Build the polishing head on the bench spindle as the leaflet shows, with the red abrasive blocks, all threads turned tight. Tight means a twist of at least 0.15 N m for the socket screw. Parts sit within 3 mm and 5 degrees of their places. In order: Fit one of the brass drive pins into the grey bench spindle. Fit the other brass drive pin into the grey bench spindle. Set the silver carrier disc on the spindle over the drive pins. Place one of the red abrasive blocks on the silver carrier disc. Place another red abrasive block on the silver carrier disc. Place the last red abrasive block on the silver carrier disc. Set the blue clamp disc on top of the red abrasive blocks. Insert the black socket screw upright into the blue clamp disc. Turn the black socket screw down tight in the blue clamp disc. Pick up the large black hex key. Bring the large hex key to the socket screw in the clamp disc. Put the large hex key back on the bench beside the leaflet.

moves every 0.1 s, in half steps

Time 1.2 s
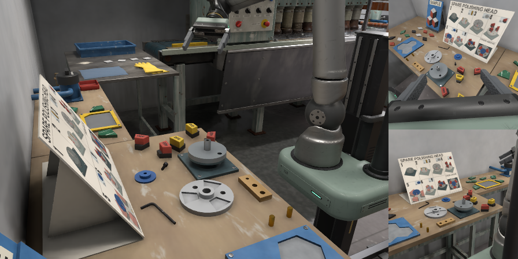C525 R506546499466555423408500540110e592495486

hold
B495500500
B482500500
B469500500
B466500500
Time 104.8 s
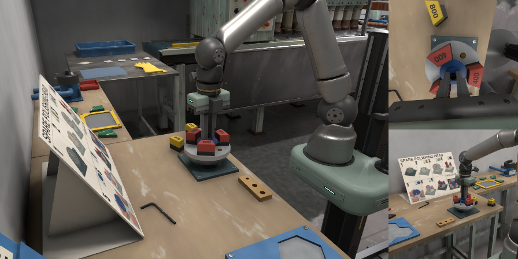C525 R510597447500600499590500543012e580502492

R501500501501610499500
R501500501501610499500
R501500501501610499500e506496483
R501500501501608499500
R501500501501608499500
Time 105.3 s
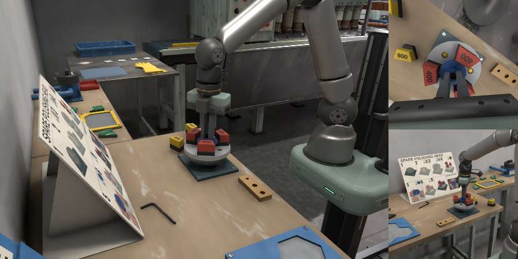C525 R510597447500600500588500453012e582500486

R501500501501610499500
R501500501500610500500
R503500500500610500500
R503500500499610499500
R503500500499608499500
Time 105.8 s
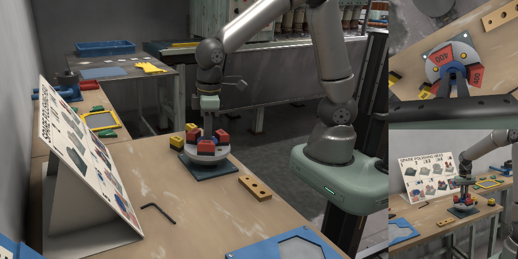C525 R510598447499600500494500400012e584499481

R503500500500608497500
R503500500500610497500e502500496
R503500500500610500500
R503500500500608500500
R501500499500608500500
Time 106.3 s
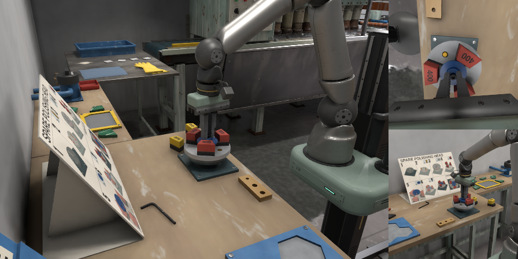C525 R510598448500600500416500446012e585499479

R501500499499610499500
R501500499499610499500
R501500499500610500500
R501500499500608500500
R501500499500608500500
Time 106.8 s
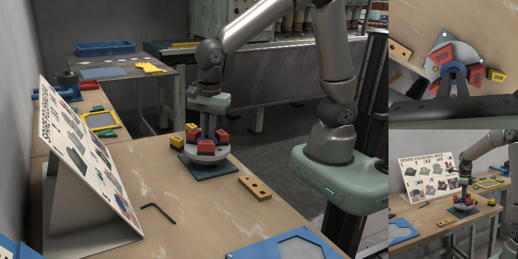C525 R510598448500600500415500553012e586499476

R501500499500602500500
R500500500500564500500
R500500500500522500500
hold
hold
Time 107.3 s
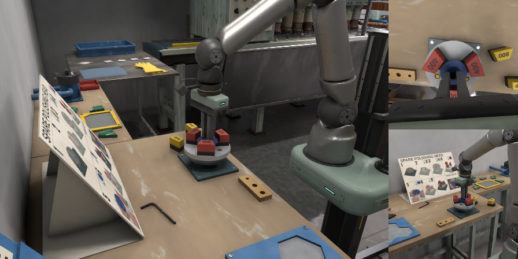C525 R510598448500600500442500582012e587499475

R499498499500454500510e495500510
R499496499500410500507
R500496500500394500500
R501500499500392500500
R500500500500390500500
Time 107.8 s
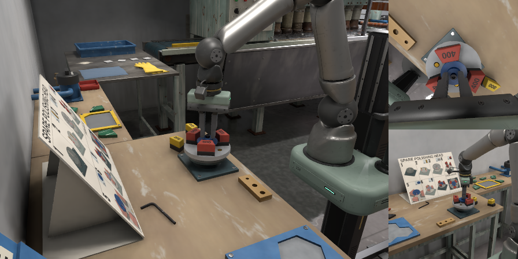C525 R510597447500600500402500521019e586499477

R499500501500390500500
R500500500500392500500
R500500500500392500500
R500500500500392500500e492502515
R500500500500392500500
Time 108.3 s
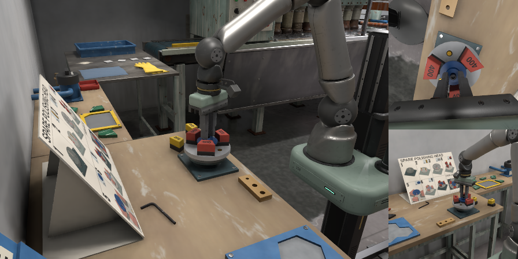C525 R510597447500600500432500427019e585499480

R500500500500392500500
R500502500500392500500
R499502501500392500500
R500500500500392500500
R501498499500392500500
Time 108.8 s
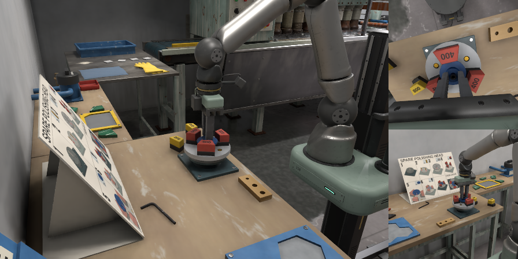C525 R510597447500600500527499404019e584499482

R500500500501392501500e492504518
R500500500501392501500
R500500500500392500500
R500500500500390500500
R500500500500392500500
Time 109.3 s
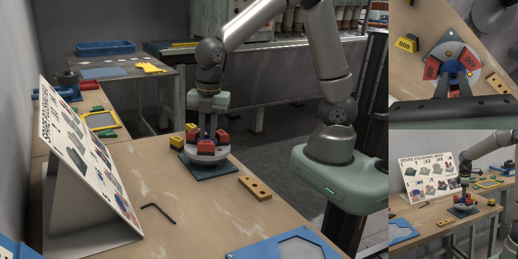C525 R510597447500600500599500484019e582500487

R500500500500392500500
R500500500500392500500e487508528
R501500501500392500500
R500500500500392500500
R500502500500392500500
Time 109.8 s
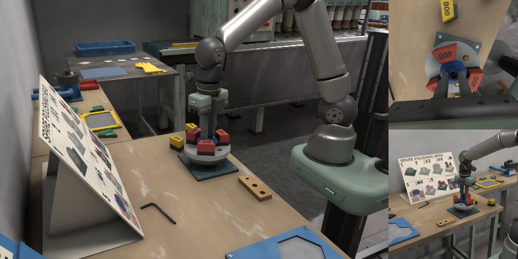C525 R510597447500600500565500576019e579502494

R500502500500392500500
R500500500500392500500e478518541
R500500500500392500500
R499500501500392500500
R500500500500400500500
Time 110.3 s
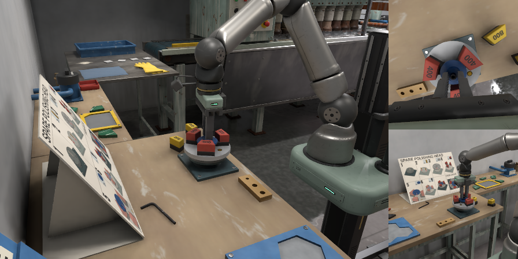C525 R510597447500600500469500595019e573507504

R500500500500438500500
hold
R501500499500498500500
hold
R500500500500500500481
hold
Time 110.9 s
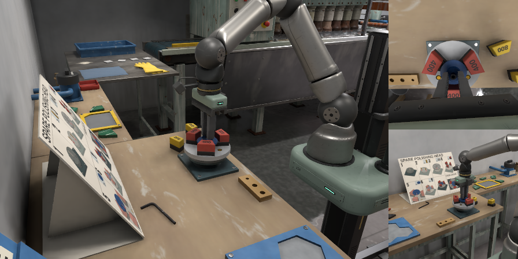C525 R510597447500600500452500588012e571509508

hold
hold
R500500500500508500500
R500500500500546500500
R500500500500588500500
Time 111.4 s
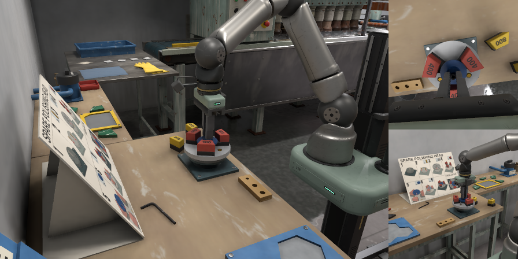C525 R510597447500600500475500597011e572508506

R500500500500606500500
R500500500500608500500
R500500500500608500500
R500500500500610500500
R500500500500610500500
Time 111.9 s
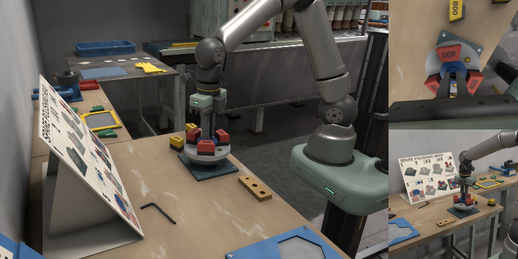C525 R510597447500600499570500571011e579502494

R500500500500610500500e513492475
R500500500501610499500
R500500500501608499500
R500500500500608500500
R500500500500610500500
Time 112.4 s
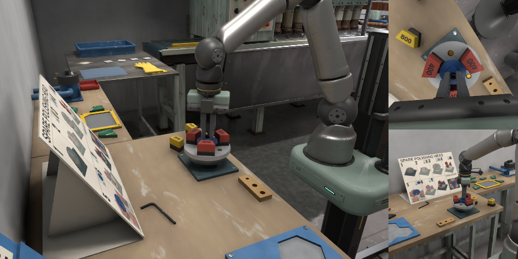C525 R510597447500600500599500486011e582500487

R500500500500610500500
R500500500500610500500
R500500500500612500500
R500500500500612500500
R500500500499610499500
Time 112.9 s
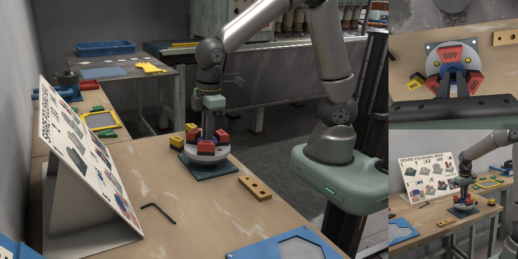C525 R510597447500600500538500407012e584499482

R500500500499602499500e500500494
R500500500500566500500
hold
hold
hold
R500500500500500500519
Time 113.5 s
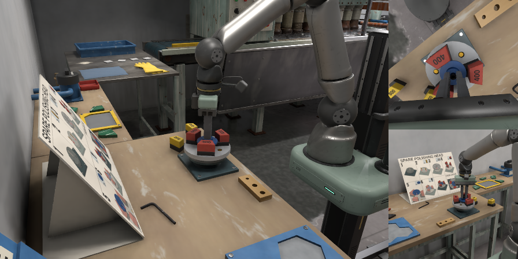C525 R510597447500600500489500401012e584499481

hold
hold
hold
R500490497
R496470493500498500500
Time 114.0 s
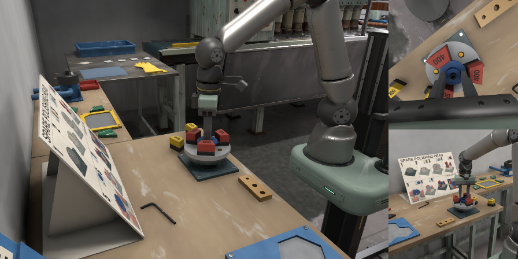C525 R510597447500600500489500401031e585499481

R487464474500490500500
R473478446500478500500
R463498426501470499500
R457508417500466500500
R455512414500466500500
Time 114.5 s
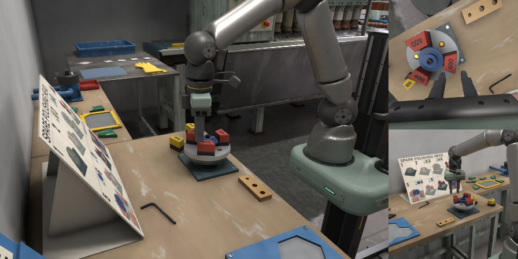C525 R504592434500600500507500400031e574503478

R456512413500466500500
R456514413499466501500
R457512414499466501500e431550465
R457514414500466500500
R456516416500466500500
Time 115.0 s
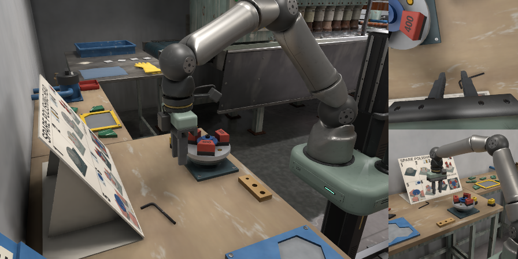C525 R490596408501600500542500409031e555517468

R460524420499470501500
R464536430499474501500
R471548448500478500500
R482558465500486500500
R491558481499492501500
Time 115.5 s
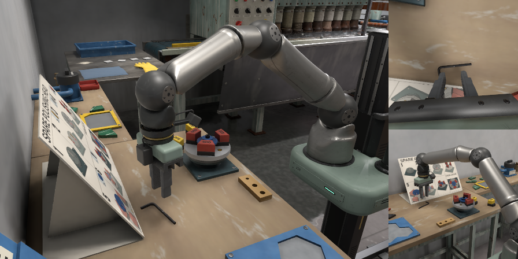C525 R482607392501600500561500421031e543532456

R498548491
R499530499
hold
hold
R500500500
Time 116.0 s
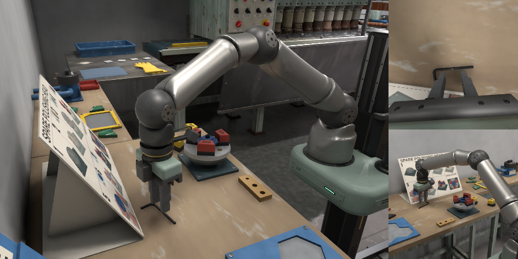C525 R481614391500600500563500422031e542535455

hold
R500500500500500500540
R500498500500500500540
R500500500500500500540
R500500500500500500539
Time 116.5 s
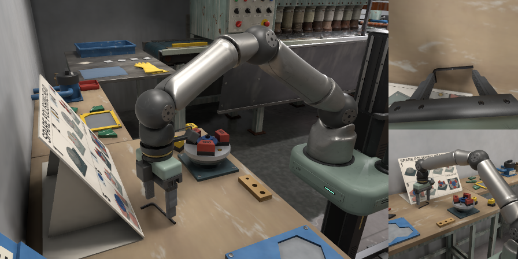C525 R481614391500600500563500422091e542535455

hold
hold
R500506500
R499520501
R499528501
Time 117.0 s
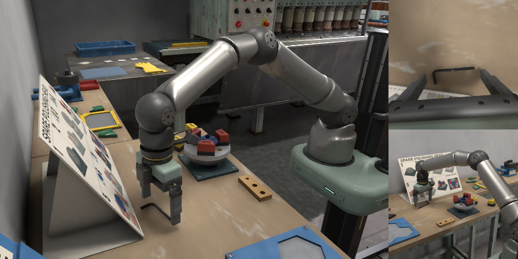C525 R481616391500600500562500422110e541535455

R500526500
R501518499
hold
R500502500
hold
hold
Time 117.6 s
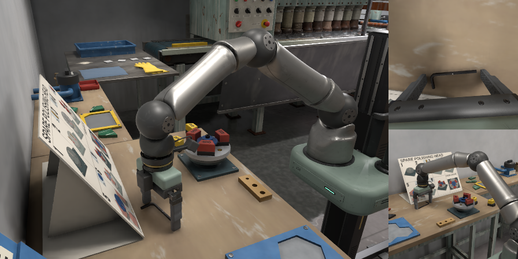C525 R481620391500600500562500422110e540536454

R500500500500500500460
R500500500500500500460
R500500500500500500460
R500500500500500500490
R500486500500500500490
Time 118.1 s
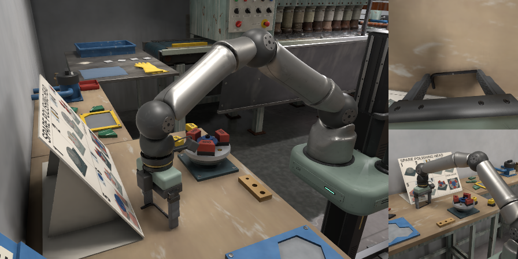C525 R481620391500600500562500422094e540536454

R500462503500502500490
R505440509499506493500e504490513
R512428519499512482500e498496518
R514434528498518474500e494500517
R517452531497520470500e491504517
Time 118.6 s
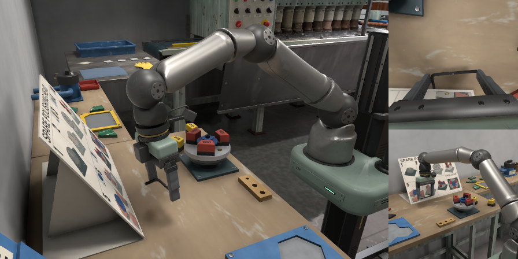C525 R483605395511599498555492417094e541534458

R517470533496522469500e486512521
R517480533496522469500
R518484532496520469500
R517486531496520469500
R515486532499522469500
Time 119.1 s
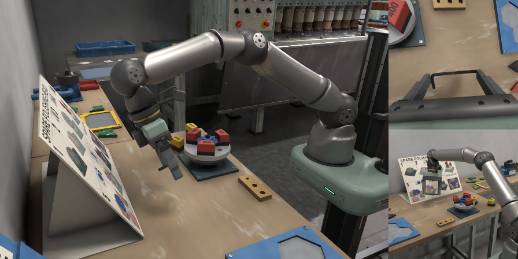C525 R488598403538592489532476409094e537537464

R517486531499522469500
R516486529496522469500
R514484530496522469500
R514482530497520470500
R516484529497520470500
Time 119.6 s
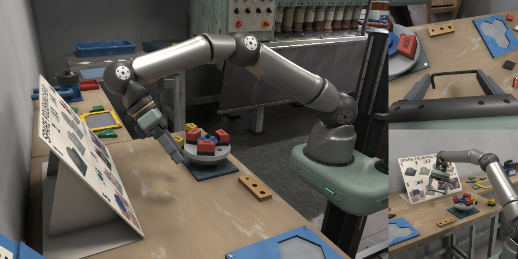C525 R493594412561575476502467405094e534541472

R516484529496522469500
R514484530496522469500
R513482532496520469500
R513482532496522469500
R511482530497522470500
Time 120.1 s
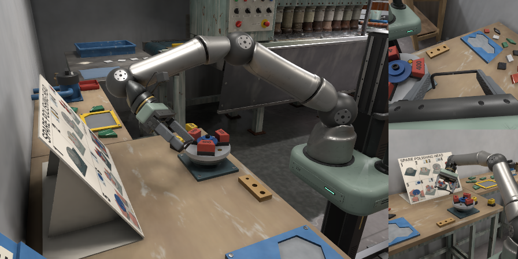C525 R496589421574553459472468409094e533542483

R513482529497520470500
R513482529496520469500
R510482529496522469500
R508482530497522470500
R508482530497522470500
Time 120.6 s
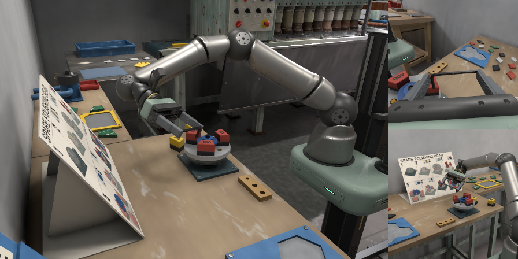C525 R499584429576530442447477419094e535541495

R508484530496520469500e512498549
R508484530496520469500e512498549
R508488530497522470500
R507494529497522470500
R506506527497518473500
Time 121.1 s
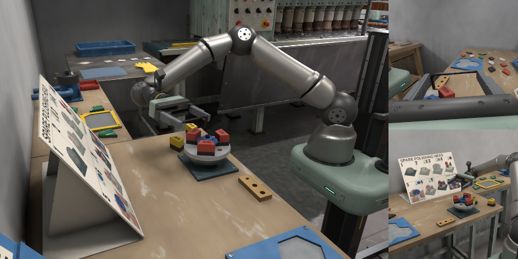C525 R501581437568507427427493432094e539539507

R505522523497514479500
R503532516498510486500
R500536508499506493500
R500526503500502497500
R501512499
